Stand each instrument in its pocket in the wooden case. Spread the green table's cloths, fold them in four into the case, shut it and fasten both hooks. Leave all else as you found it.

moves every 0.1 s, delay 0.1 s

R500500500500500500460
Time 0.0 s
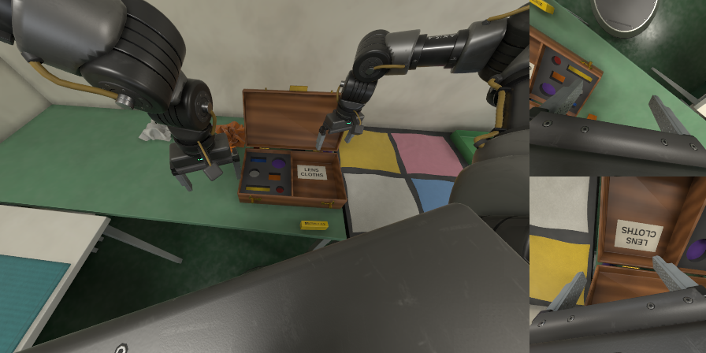C556 R559615368500600500404500471110e606525335 L464590312500600500404500471110e423479286

R504500499501499500460
R511500498502497501460
R520500496503495502469
R528500495505493502500
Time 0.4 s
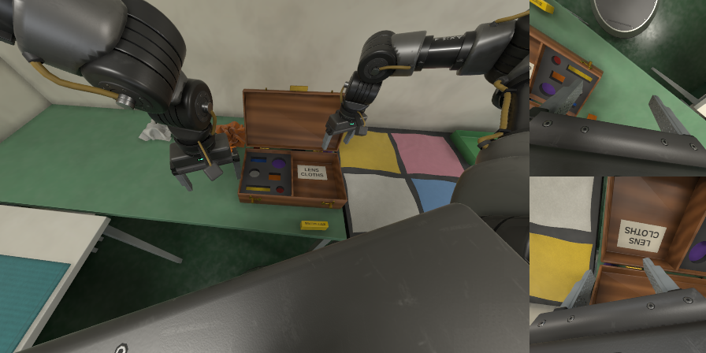C556 R562615367499600502405500468073e609525333 L465591312500600500404500471110e423479286

R537500494507490503500
R543500494508488504500
R544501496508487504500
R540502501509486505500
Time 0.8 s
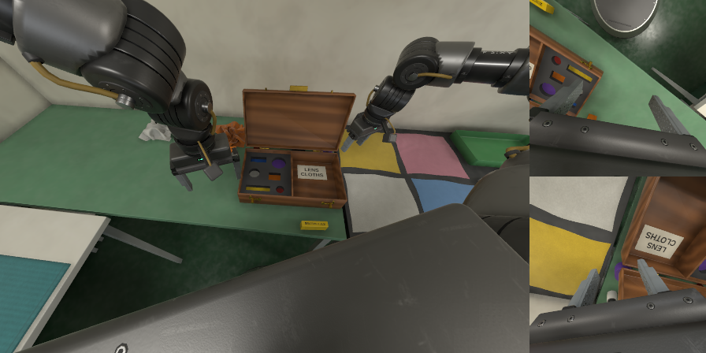C556 R578615365493599512411499454064e625530321 L465590312500600500404500471110e423479286

R533503507509486506500
R527504512508486506500 L499500500
R523504515508487506500
R522504515508487506500
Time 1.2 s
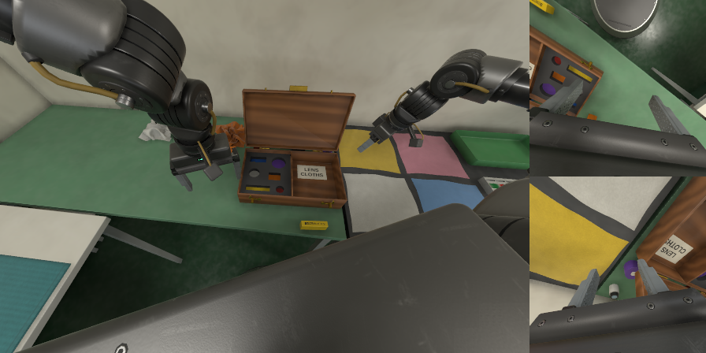C556 R592617368481596521422498437064e637538305 L464590312500600500404500471110e423479286

R520504517508486507500
R516506522508486508500
R508508530508487508500
R499510539508488509500
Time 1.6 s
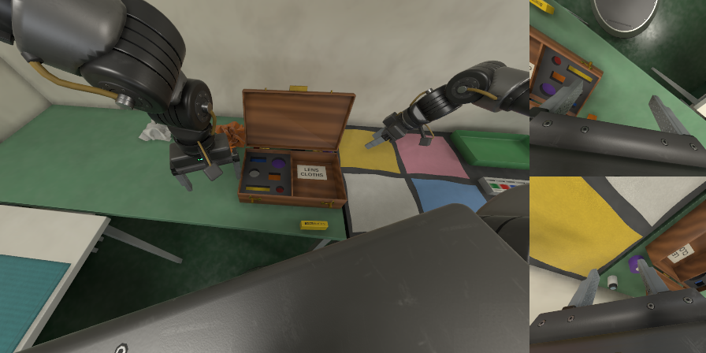C556 R599619377466590526437499423064e640542300 L464590312500600500404500471110e423479286

R491511545507488510500
R488511547507488510500
R484512546506490509500
R480513544505491508500
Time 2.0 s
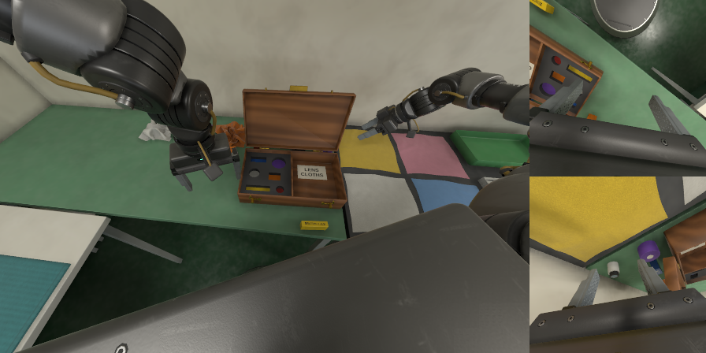C556 R597624395449582527452499413064e633543313 L464590312500600500404500471110e423479286

R471513539504494506500
R463512532502497503500
R461511526
R464510520
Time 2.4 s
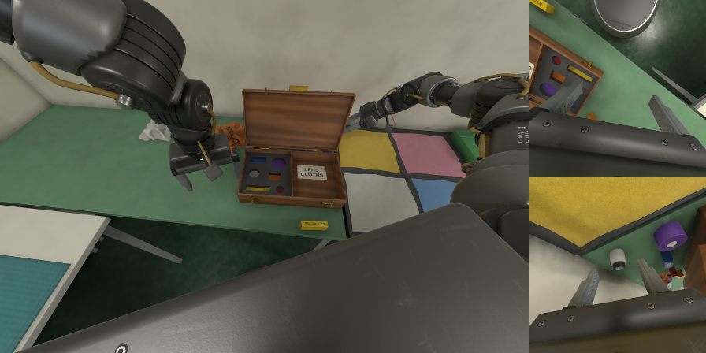C556 R584629410441577526459499409064e618549328 L464590312500600500404500471110e423479285

R472508515
R479506511
R488503507
R495501502
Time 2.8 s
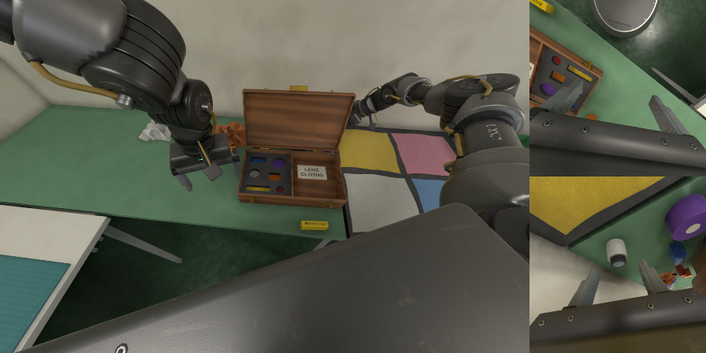C556 R573632417441577526459499409064e609553335 L464590312500600500404500471110e423479286

hold
hold
R500500500
R498504501
R495508501
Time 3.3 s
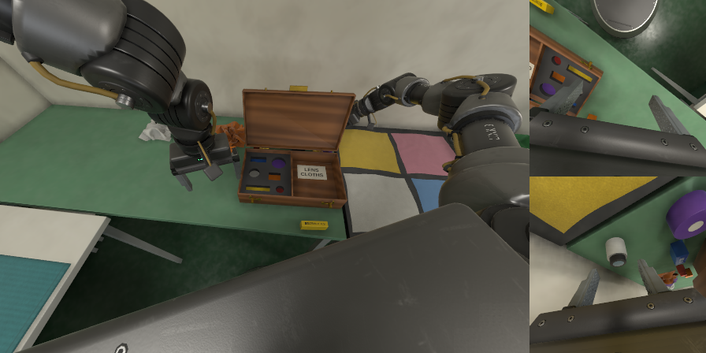C556 R573632417441577526459500409064e608553336 L464590312500600500404500471110e423479286

R493511502501500500500
R492514504
R491516504
R490516504
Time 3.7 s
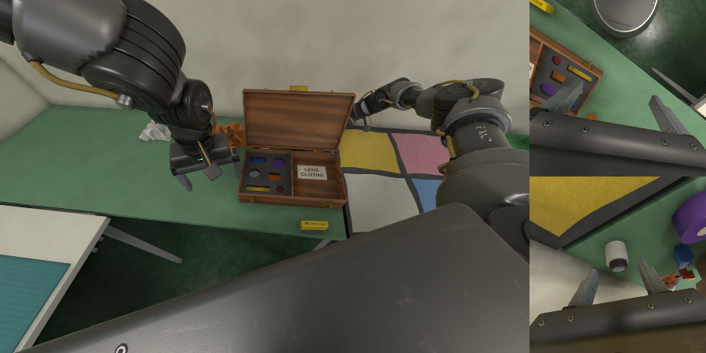C556 R571637418441576527459500409064e605557337 L464590312500600500404500471110e423479286

R492514503
R494510502
R498504501
hold
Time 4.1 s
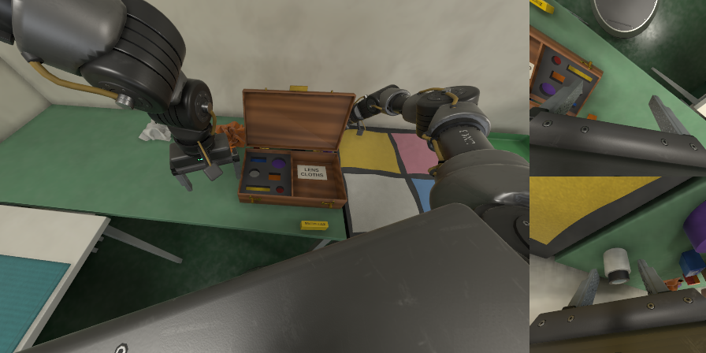C556 R567643419441576527459500409064e601561339 L464590312500600500404500471110e423479286

hold
R499500499500500500460
R499500500500500500460
R500500500500500499460
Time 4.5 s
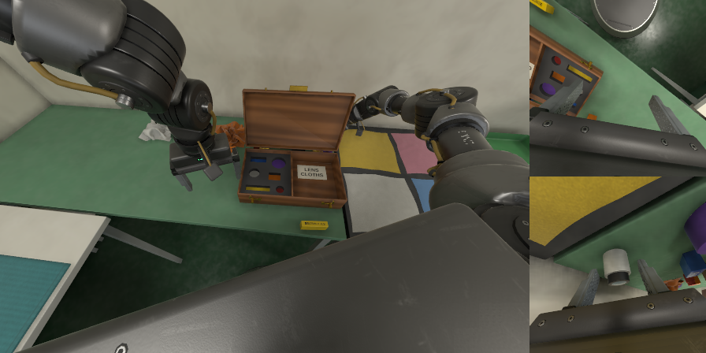C556 R567643419441576527459500409062e601561339 L464590312500600500404500471110e423479286

R500499500500500499460
R500499499500500500460
hold
hold
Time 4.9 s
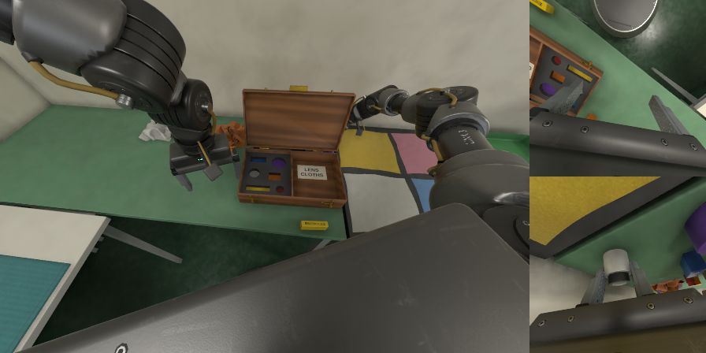C556 R567643419442577527459500409039e601561339 L464590312500600500404500471110e423479286

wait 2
R500493500
R501485499
R505475497
R511471493500501500500
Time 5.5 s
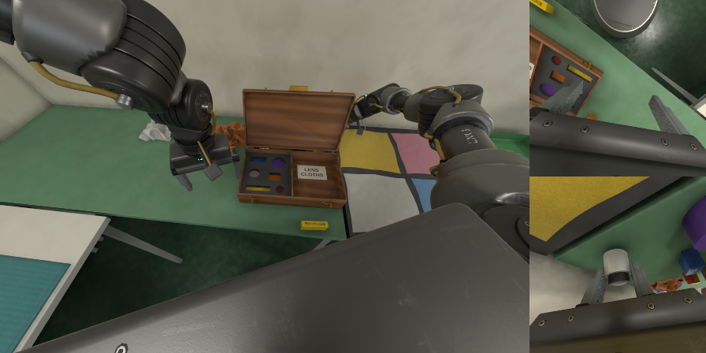C556 R567640419442577527458500409039e602559338 L464590312500600500404500471110e423479285

R522474485500502500500
R531481477500503500500
R537485473500503501500
R538488471500503501500
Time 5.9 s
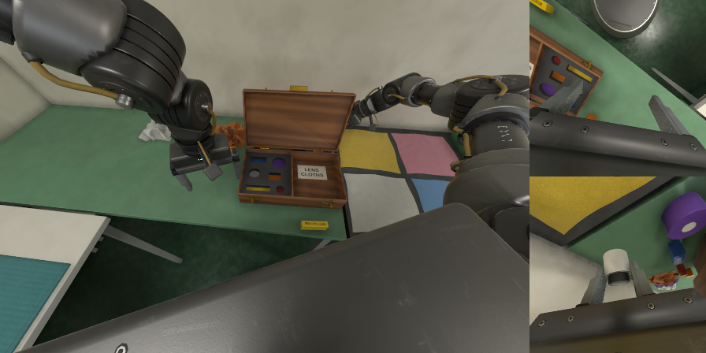C556 R576630413443577529456501410038e615551331 L465591312500600500404500471110e423479286

R536490468499504500500e535488467
R530490465499504500500
R517490459500504500500
R506490454500504500500
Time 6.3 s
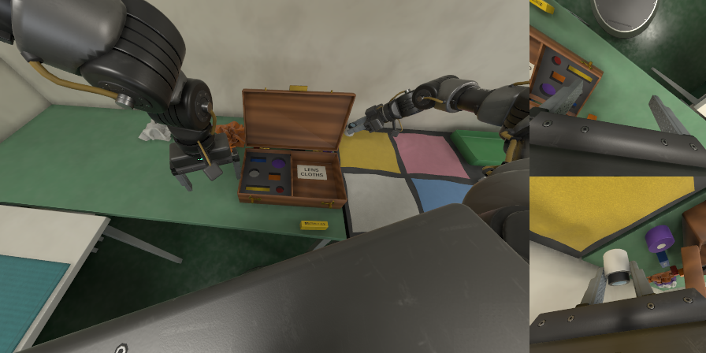C556 R590626400444577532451500413038e630547317 L464590312500600500404500471110e423478285

R500490452500504500500
R498491452499503501500
R493493454499502501500
R487493456500502500500
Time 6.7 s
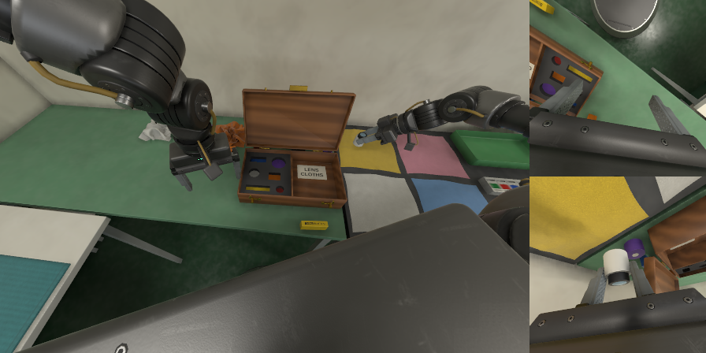C556 R592622380447577535445501416038e642547297 L464590312500600500404500471110e423479286

R476495461500502500500
R466497467
R461499471
R459499472
